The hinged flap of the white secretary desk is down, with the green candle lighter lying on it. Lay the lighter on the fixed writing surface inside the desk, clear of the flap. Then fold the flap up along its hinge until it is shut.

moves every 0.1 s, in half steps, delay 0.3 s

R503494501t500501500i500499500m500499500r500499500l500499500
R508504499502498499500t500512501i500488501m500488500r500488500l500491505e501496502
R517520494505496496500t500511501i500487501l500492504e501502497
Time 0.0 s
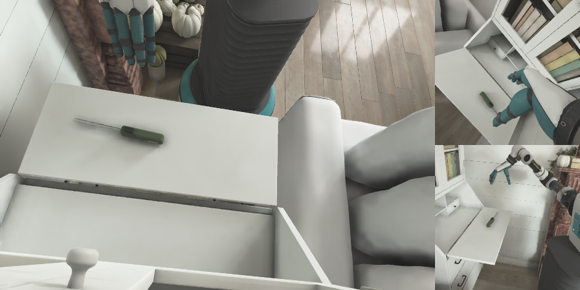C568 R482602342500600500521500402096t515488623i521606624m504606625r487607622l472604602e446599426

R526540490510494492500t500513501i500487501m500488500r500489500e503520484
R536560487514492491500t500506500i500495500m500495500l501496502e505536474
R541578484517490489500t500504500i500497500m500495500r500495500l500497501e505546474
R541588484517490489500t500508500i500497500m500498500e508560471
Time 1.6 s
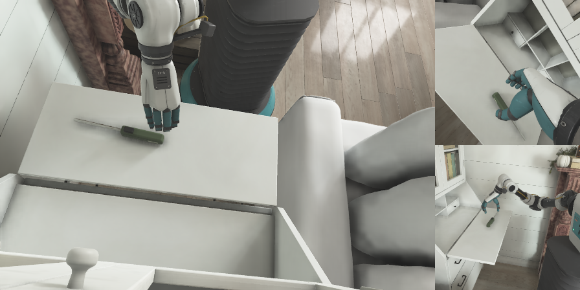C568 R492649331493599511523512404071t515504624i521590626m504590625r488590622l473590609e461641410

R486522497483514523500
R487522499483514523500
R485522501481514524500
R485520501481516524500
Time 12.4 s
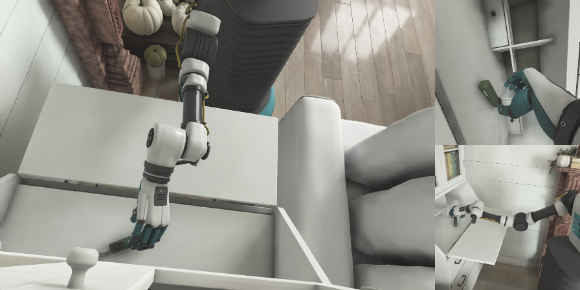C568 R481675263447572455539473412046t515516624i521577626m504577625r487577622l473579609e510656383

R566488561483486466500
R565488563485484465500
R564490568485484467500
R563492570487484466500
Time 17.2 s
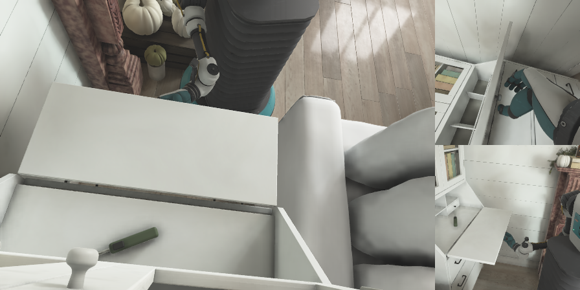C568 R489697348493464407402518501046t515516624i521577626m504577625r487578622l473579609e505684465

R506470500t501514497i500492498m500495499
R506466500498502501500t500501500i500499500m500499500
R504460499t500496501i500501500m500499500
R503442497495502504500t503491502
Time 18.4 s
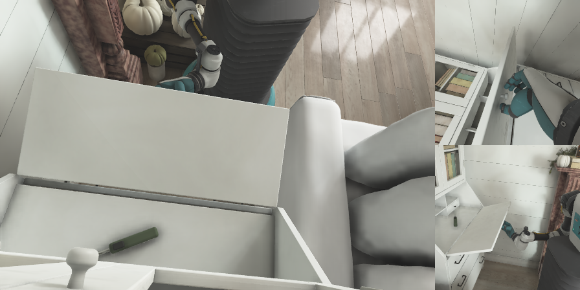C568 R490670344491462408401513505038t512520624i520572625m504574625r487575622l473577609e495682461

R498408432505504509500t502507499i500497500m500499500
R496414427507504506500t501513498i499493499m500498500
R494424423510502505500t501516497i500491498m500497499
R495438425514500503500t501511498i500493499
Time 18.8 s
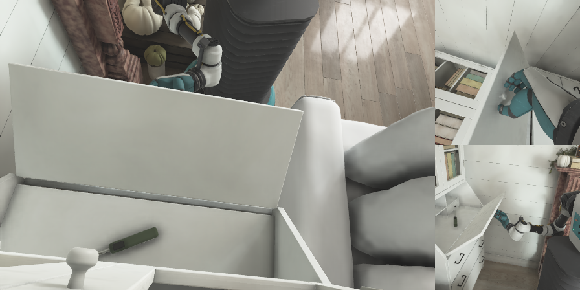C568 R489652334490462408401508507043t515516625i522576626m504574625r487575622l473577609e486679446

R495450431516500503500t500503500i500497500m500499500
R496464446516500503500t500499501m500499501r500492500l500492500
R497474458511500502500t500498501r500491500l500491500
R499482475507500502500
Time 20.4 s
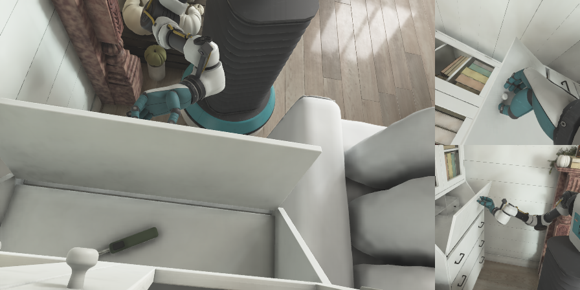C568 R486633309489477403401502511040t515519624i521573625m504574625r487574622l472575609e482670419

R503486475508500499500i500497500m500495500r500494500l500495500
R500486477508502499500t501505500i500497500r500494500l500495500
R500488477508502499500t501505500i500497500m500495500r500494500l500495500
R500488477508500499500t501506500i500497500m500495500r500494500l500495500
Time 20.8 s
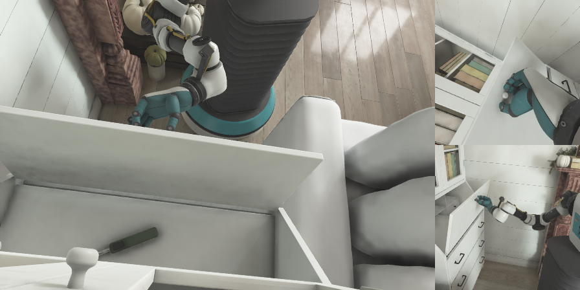C568 R487632306490481402401502510032t514522624i521569625m504568625r487567622l472570609e483669416

R500490477511500500500t501506500i500497500r500494500l500495500
R498490477511500500500t500506500i500497501m500495500r500494499l500495500
R500490477510500498500t500506500i500497501m500495500r500494499l500495500
R499490475510500498500t500506500i500496500m500495500l501495500
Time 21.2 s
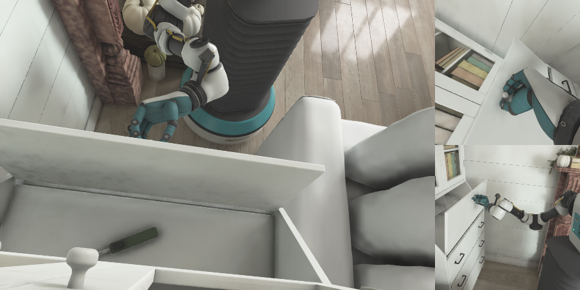C568 R486630300489488401401502511020t515528625i521565625m504561625r487558622l472562609e485668410

R498490467513500499500t500506500i500493500m500495500r500497500l501495500
R496490456519500499500t500501499i500493499m500495500
R495490448523500498500i500494500m500496500
R494492440526500496500t501509498i499497499m500500499r500499500l500498500
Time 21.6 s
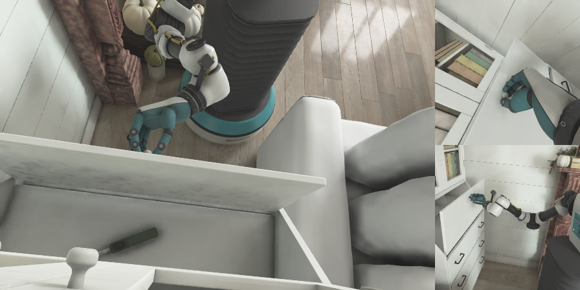C568 R486629295489494401401502511012t515532625i521562626m504556625r487552621l472557609e486666405

R496496438526500496500t502521494i499493497m500498498
R495500436529500498500t504532488i499488495m500496497
R494504438529500498500t505533486i499485494m500494497
R491506442529502498500i499483493m500494497
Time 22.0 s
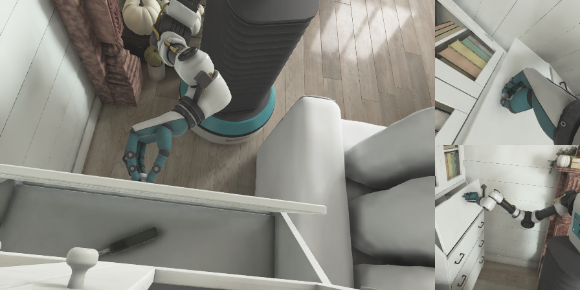C568 R484629284489510401401502511007t515532625i521556626m504551625r487551621l473553609e491661396

R488506447527502498500
R489506455525500499500i498482492
R489504466519500499500m501498499
R491502476515500499500
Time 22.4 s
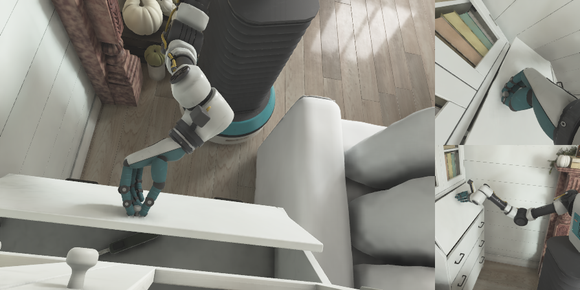C568 R484632268490534406401503512001t514538624i522558626m504549623r487550621l473552609e499652383

R491502482511502500500
R491500486509502501500
R492498490507500502500
R492496495506500500500
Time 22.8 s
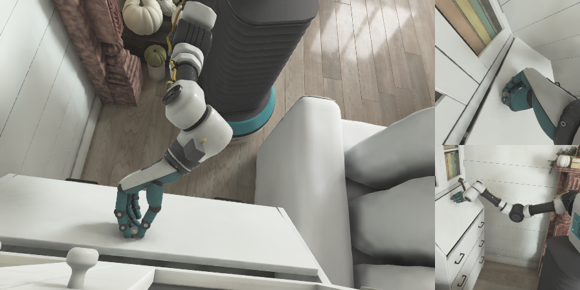C568 R483636260491546411401503511001t514538624i520558626m504549623r487550621l473552609e504643376

R492496497504500500500
R492498495504502500500
R492500495
hold
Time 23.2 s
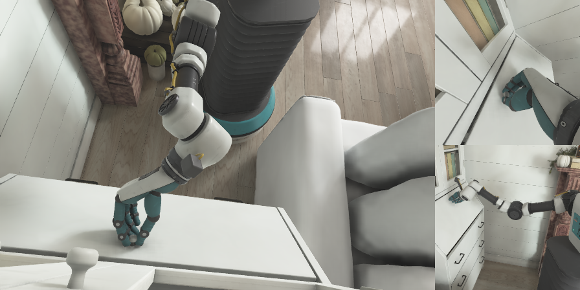C568 R482637256492552415401503511001t513537624i520557625m505550624r487550621l473552609e507637373

Rt508529487m500496498
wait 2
R492500497t504517494i500491496m500497498
R491498499t500502500i500499500m500499500
R491496499t500498500i500502500m500502500r500502500l500502500
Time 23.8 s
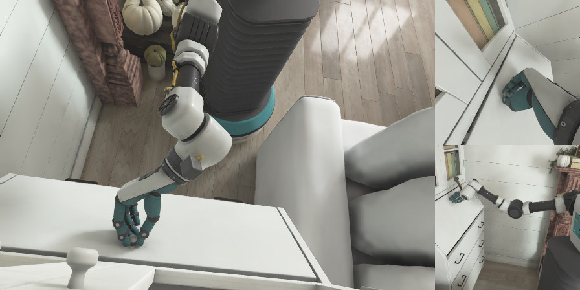C568 R482637256492553416401503511001t513538624i520557625m505551624r487550621l473552609e507635372

Rt500496500i500504500m500505500r500505500l500505500
R494498500t502492500i500509500m500509500r500514500l500513500
Rt504480499i500519500m501528501r500526501l499519501
R499498503t505466498i500526500m501532500r500529501l500525501
R501496504t506461496i501524500m500534499r501522501l500525500
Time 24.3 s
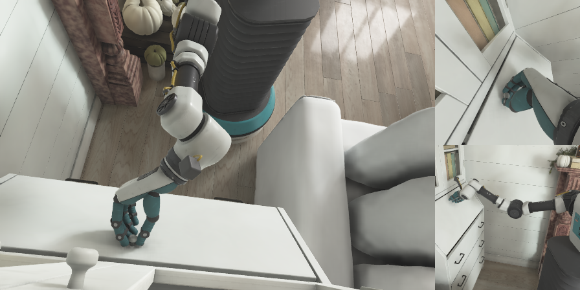C568 R482637256492553416401503511006t511535625i520558625m504552625r487551621l473553609e507635372

R504494509t502480499i501520499m499526499r501513500l501518498
R503488518500500500500t502498501i501507500m499519499r500510499
R505478535t500507502m499504500l500505498
R505470547t500506501i500498500m500495501
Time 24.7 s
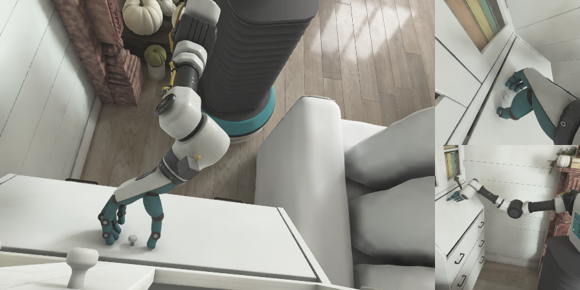C568 R481637256492553416401502511065t516503624i520584626m505582624r487581623l472581611e507635372

R509466557t498503500m500492502
R510464560i500499500
R510466560
R508470555m500499500
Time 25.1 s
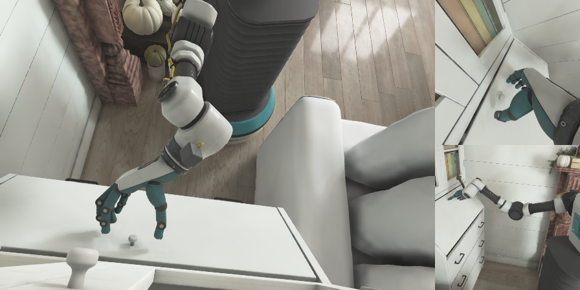C568 R482634262492553416401502511078t517501624i521592625m504596624r487591622l473589609e504640374

R507476540
R506482528
hold
R502494506
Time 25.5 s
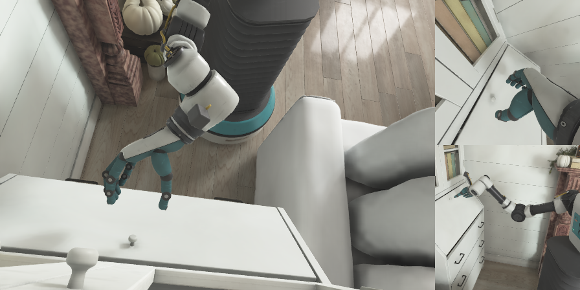C568 R484628272492553416401502511074t515502624i521591625m504591626r487591622l473589609e499645379

hold
R501494504
hold
R501496504
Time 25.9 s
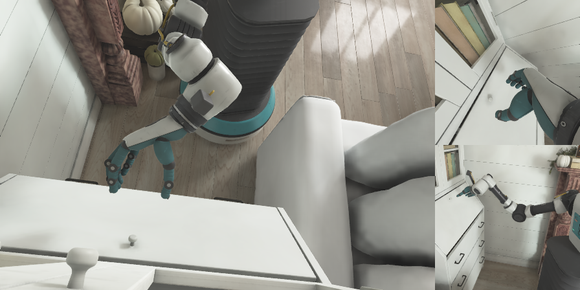C568 R485626277492553416401502511073t515502624i521591625m504591625r487591622l473589609e498646380

hold
hold
hold
hold
hold
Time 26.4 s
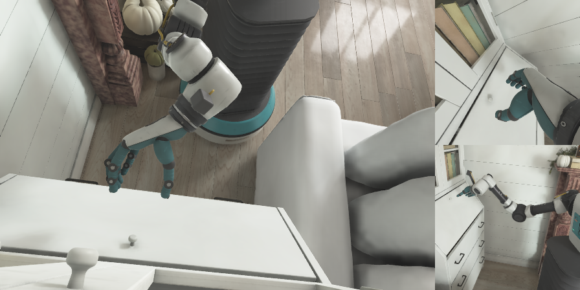C568 R484626277492553416401502511073t515502624i521591625m504591625r487591622l473589609e498646380

hold
hold
hold
hold
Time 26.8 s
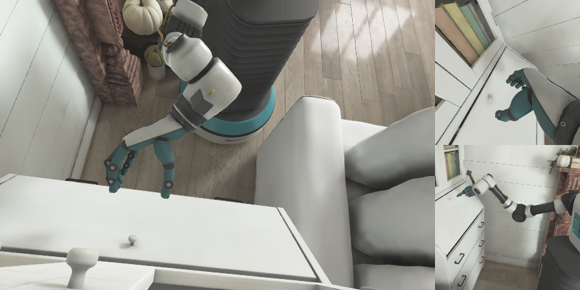C568 R484626277492553416401502511073t515502624i521591625m504591625r487591622l473589609e498646380

done
